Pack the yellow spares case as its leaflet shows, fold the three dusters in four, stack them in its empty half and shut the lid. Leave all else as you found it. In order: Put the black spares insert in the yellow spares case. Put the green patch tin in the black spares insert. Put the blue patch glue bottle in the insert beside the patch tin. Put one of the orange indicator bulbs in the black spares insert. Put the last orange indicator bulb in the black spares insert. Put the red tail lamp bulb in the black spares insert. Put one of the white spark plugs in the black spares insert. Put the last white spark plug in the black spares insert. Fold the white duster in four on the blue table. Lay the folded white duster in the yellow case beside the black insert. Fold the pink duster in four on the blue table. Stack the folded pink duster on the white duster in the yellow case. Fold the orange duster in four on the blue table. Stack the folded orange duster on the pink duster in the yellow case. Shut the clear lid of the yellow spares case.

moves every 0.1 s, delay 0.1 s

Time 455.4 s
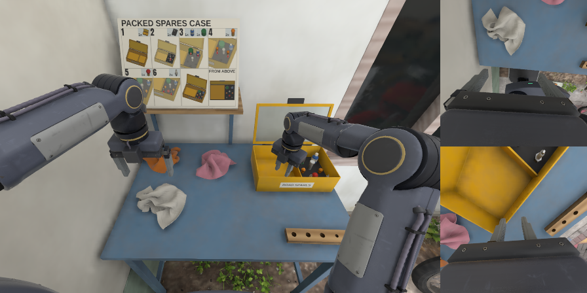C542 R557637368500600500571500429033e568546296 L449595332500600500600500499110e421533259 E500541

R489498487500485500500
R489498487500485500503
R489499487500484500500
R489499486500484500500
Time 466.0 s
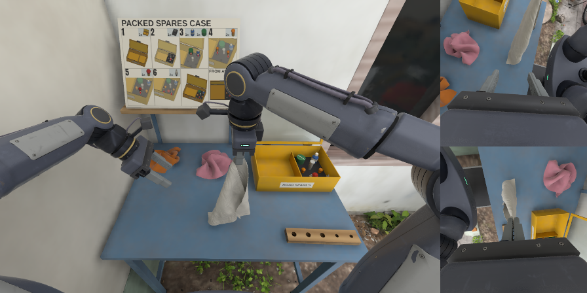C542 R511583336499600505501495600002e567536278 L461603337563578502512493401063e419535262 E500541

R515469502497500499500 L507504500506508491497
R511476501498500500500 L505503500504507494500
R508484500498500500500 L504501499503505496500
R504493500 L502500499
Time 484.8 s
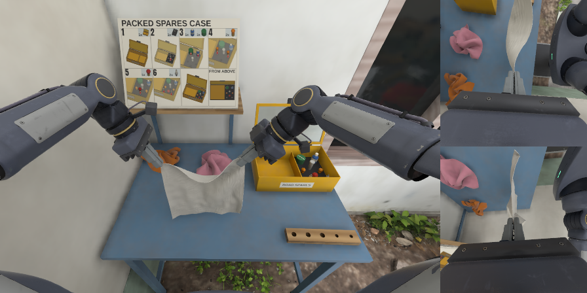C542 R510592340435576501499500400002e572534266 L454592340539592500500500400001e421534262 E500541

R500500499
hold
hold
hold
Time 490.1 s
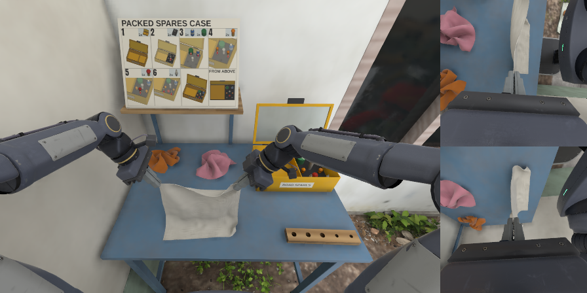C542 R510621341442581500500500400002e570537277 L449617341539592500499500400001e421535269 E500541

R501513516e500508521 L500513516
R501514516 L500514516e507504521
R500514516 L500513516
R500513516 L501513516
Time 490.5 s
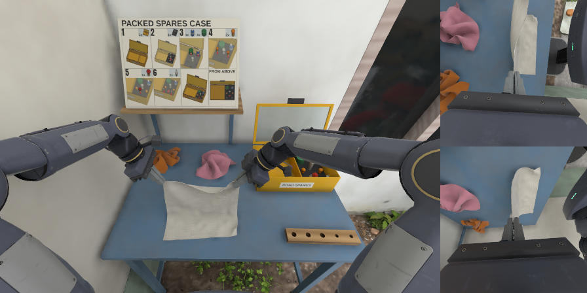C542 R510627348442581500500500400002e569540286 L449624348539592500499500400001e424537278 E500541

R500513516 L500513516
R500513516 L500514515
R500513516 L500514516
R500513515 L500513516
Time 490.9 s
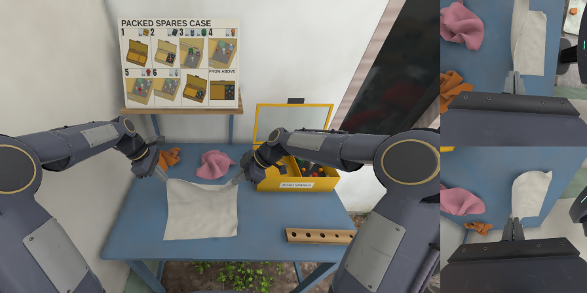C542 R510633355442581500500500400002e568544294 L449630356539592500499500400001e425541287 E500541

R501514515 L500513516
R501513516 L500513515
R500513516 L500513515
R500510511 L500509512
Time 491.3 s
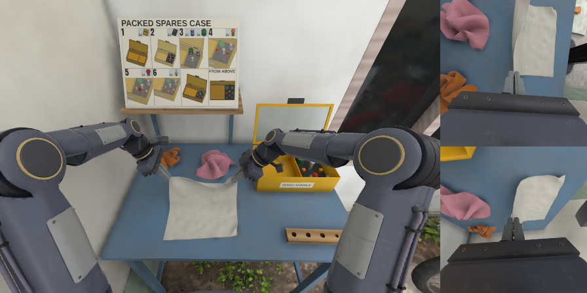C542 R510639363442581500500500400002e566550301 L449636363539592499499500400001e426545295 E500541

R500506507 L500506507
R500502503 L501502503
hold
L500499499
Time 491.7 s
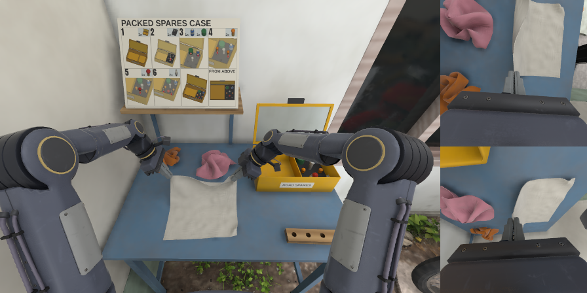C542 R510642366442581501499500400002e566551303 L449639366539592500499500400001e426547297 E500541

hold
hold
hold
R500499496 L500499495501500500500
R500500492501500500500 L500500491502500500500
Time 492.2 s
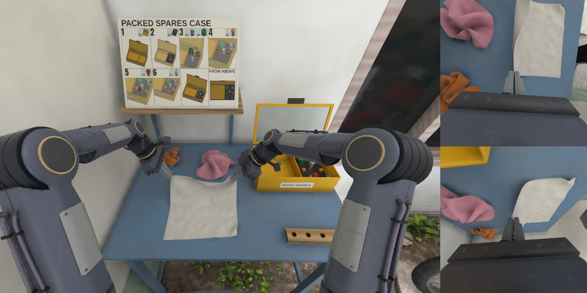C542 R510642365442581501499500400002e566551303 L449639365539592500499501400001e426546296 E500541

R500500489503500500500 L500500487503500500500
R501500487504500500500 L499501485503500500500
R501501485503500500500 L499501483504500500500
R500501485503500500500 L500501483504500500500
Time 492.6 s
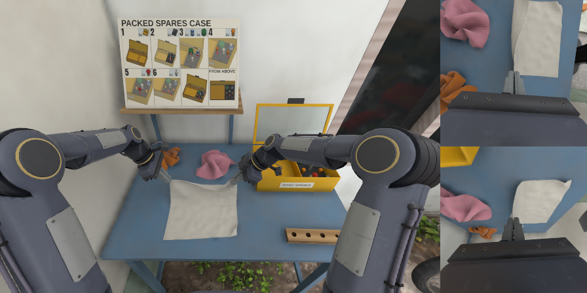C542 R510643360442581504500505400002e568548299 L448639359539592505499506400001e424543290 E500541

R500501486504500500500 L500500483504500500500
R500501486504501500500 L499501483504500500500
R500503486504501500500 L499503484504500500500
R500505487504500499500 L500505485504500500500
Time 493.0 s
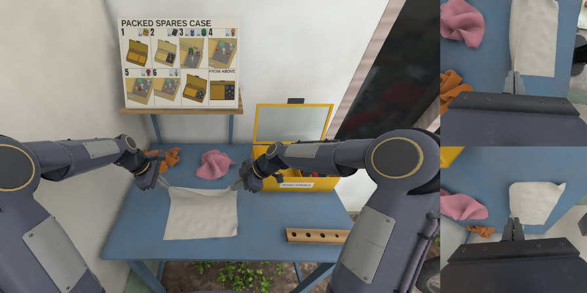C542 R510644354442581510499511401002e570545294 L448640353539591511499512401001e422540283 E500541

R500506488504500499500 L501507486504500500500
R500506487505500499500 L500507486504500500500
R500507487505500499500 L500506486505500500500
R500506487505500499500 L500506485505500500500
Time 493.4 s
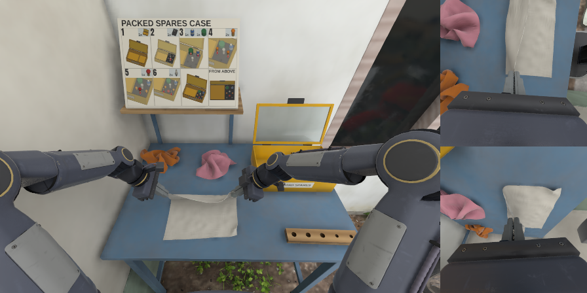C542 R510647349443581515499518402002e571544292 L448644347539591517499518402001e420538278 E500541

R501506488505500499500 L500507485505500500500
R500506488505500499500 L500507486505500501500
R500507488505500499500 L500506486505500501500
R501507487505500499500 L500506486504500500500
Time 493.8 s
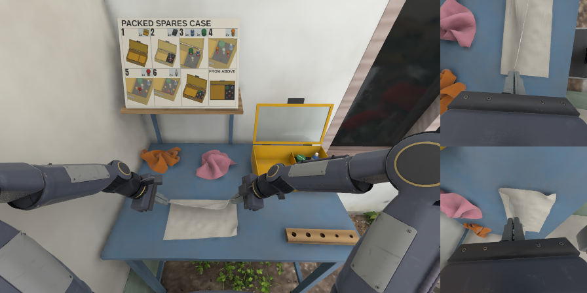C542 R510650344445581521499525403002e574544290 L448647341538589523499526403001e418537274 E500541

R500506488504501499500 L500507487504500500500
R500506490504501499500 L500508488504500500500
R500507490504500499500 L500508488504500500500
R500507490504500500500 L500508488504500500500
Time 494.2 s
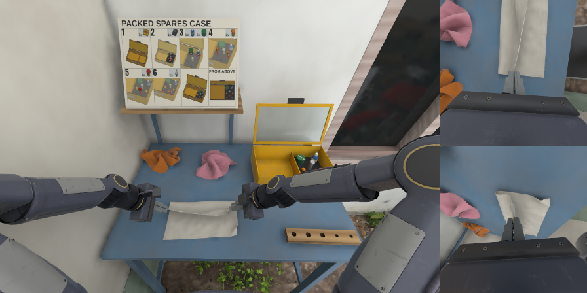C542 R510653340446580526499531405002e576545290 L448651336539588529500531405001e416537271 E500541

R500507490504500500500 L500508488504500500500
R500507490504500499500 L500508489503500500500
R500507490503500499500 L500508489503500500500
R500507490503500499500 L500508488504500500500
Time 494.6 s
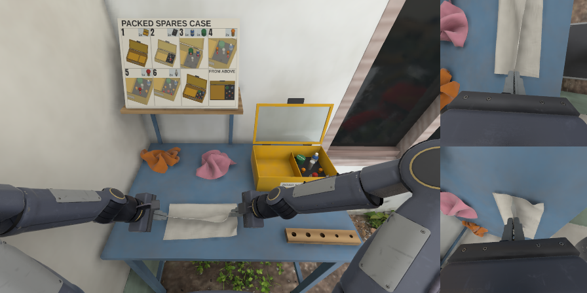C542 R510657335447579531499536407002e581548291 L448654331539586533499536407001e413538270 E500541

R500507490504501499500 L500508488504500500500
R500506490504501500500 L500507489503500500500
R500505492503500500500 L500507491502500500500
R500505494 L501507493502501500500
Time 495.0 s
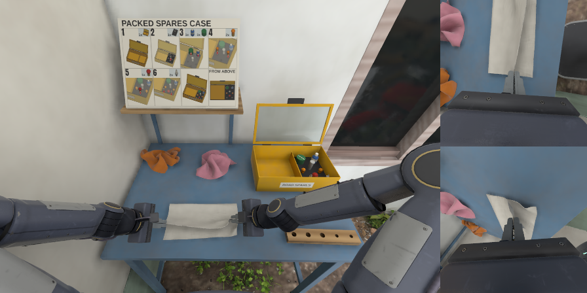C542 R509660332448578535499541409002e586553294 L448658327538584537499541409001e408541269 E500541

R500505495501500500500 L500507494
R497498500 L496500500
R497496501
hold
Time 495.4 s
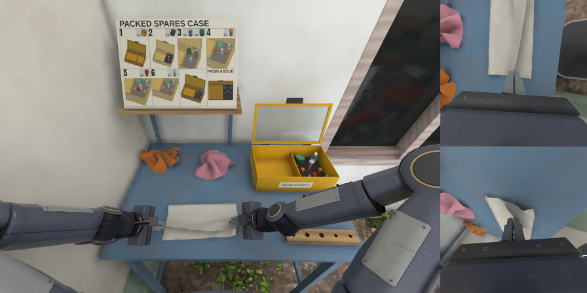C542 R509660331448577536499541409002e585553294 L447658326539584538498541409001e405541269 E500541

hold
hold
L498500498498500499500
L498500498496500499500
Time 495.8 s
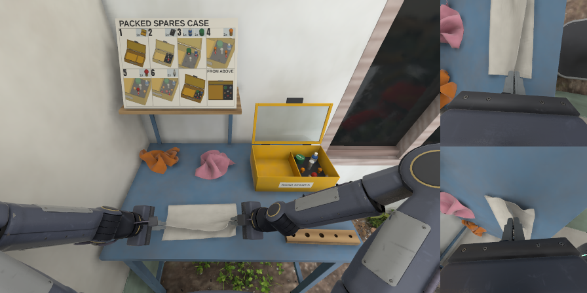C542 R509660331448578536499541409002e585553294 L447658326539584537499540408001e407541269 E500541

L500499500495500500500
L502500500494500500500
L501500500494499500500
L500500499495499500500
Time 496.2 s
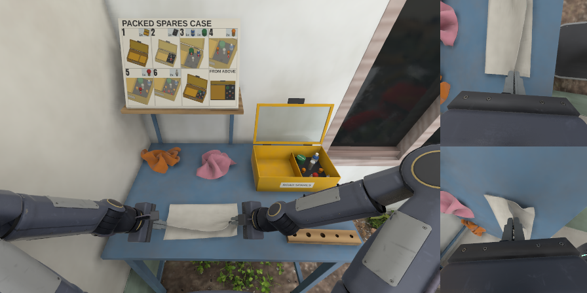C542 R509660331448578536499541409002e587554294 L448658326539587529499532405001e412539272 E500541

L500499499497500500500
hold
hold
hold
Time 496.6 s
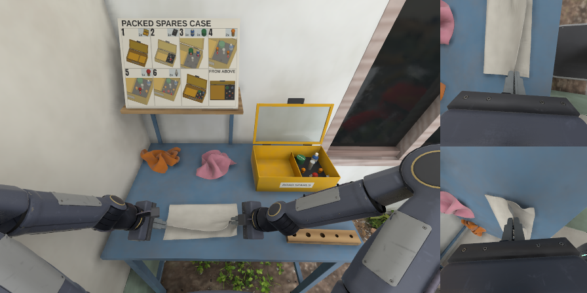C542 R509660331448578536499541409002e587554294 L448658326539588527499530404001e413539273 E500541

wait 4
Le504499502
Le508498503
Le510497504
Le511497505
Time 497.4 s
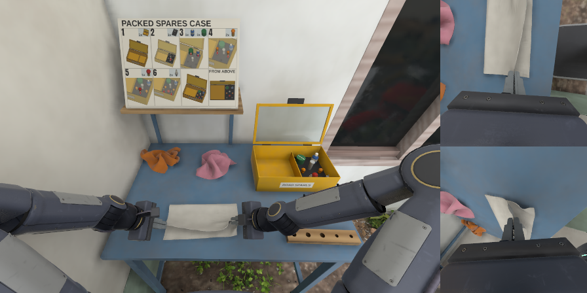C542 R509660331448578536499541409002e587554294 L448658327539588527499530404001e416538274 E500541

Le512497505
Le512497505
Le513497505
Le514498505
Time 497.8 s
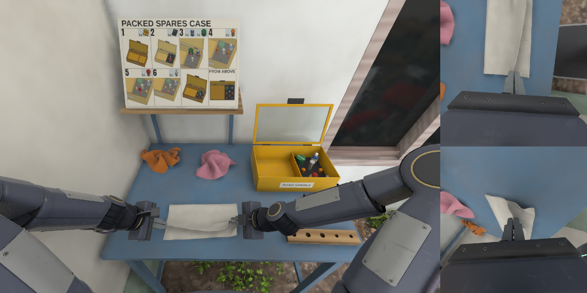C542 R509660331448578536499541409002e587554295 L448658326539588527500530404001e422537276 E500541

hold
hold
hold
hold
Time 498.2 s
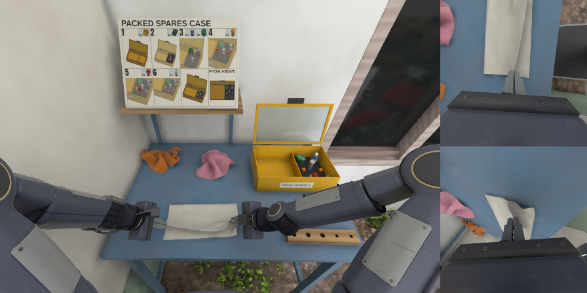C542 R509660331448578536499541409002e587554294 L448658326539588527499530404001e424536276 E500541

R501501498499500500500 L500502498498500501500
R501503496498500500500 L500505495496499502500
R500504495 L500505494495499503500
R500504495499500500500 L500505494495500503500
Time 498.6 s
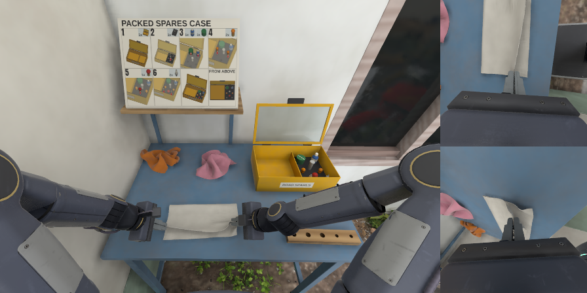C542 R510661330448578534499539408002e587554295 L448660325537590523500525403001e426536278 E500541

R501504495498500500500 L500506494495500503500
R501504495 L499506494495499503500
R500504496499500500500 L500505495496499502500
R500504496499500500500 L500505495496500502500
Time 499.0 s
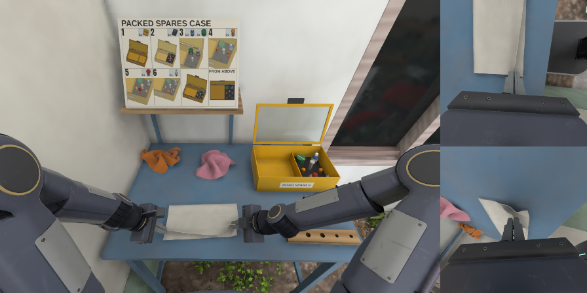C542 R510663328448579532499537407002e587555296 L448663323533593516499518402001e430537281 E500541

R500504496499500500500 L500506495496500502500
R500504496499500500500 L500506496497500502500
R499503496499500500500 L500506496497499502500
R499503496499500500500 L499505495497499501500
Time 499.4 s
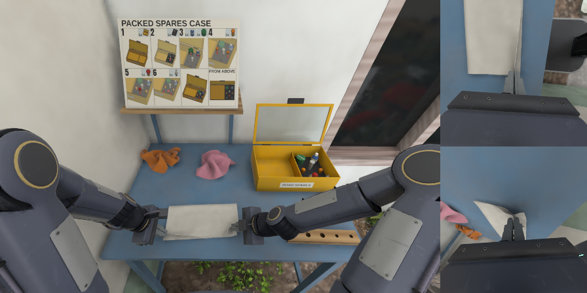C542 R510665327448580531499536407002e587557298 L448666321530595511499512401001e433538285 E500541

L499502497498500501500
Le506501504
R500500499
hold
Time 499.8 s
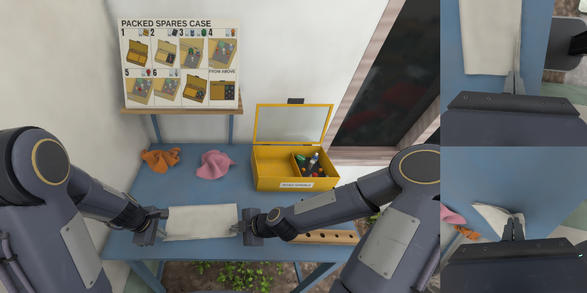C542 R509666327448580530499535406002e587558299 L448666321529595510499510401001e434538286 E500541

L500500499
R500499499500500500514 L500500499500500499515
hold
R500499500500500499520 L500499499500500500521
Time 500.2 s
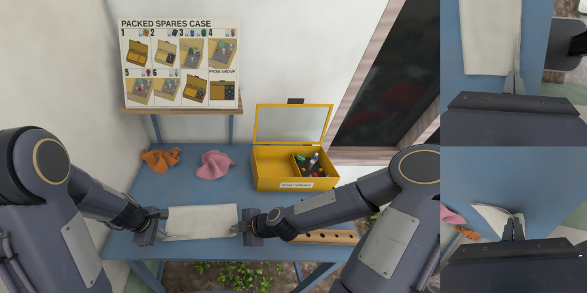C542 R510666327448580530499535406007e587558299 L448667321530595510500510401007e434538286 E500541

L500499499500500500500
R500500499
hold
R500499498
